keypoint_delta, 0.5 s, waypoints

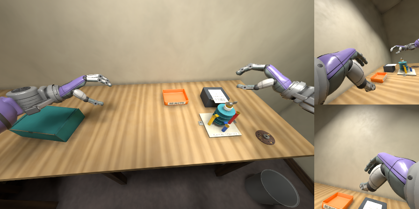R 351 244 384, -72 51 47, -2 -70 72, 41, tips 15 19 124, 21 75 125, 4 74 125, -12 75 122. L -217 278 330, 77 62 16, -43 68 -59, 70, tips 15 -4 124, 21 -89 125, 4 -89 125, -13 -89 121. Base. Head 0 46. Camera 476, 0 72 69, 100 0 0

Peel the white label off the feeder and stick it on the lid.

R499500500501497503501503497t500500500i500499500m500500500r500500500 L499500500503497503499504498t500499500i500500500m500500500r500501500 B503457501 E501500
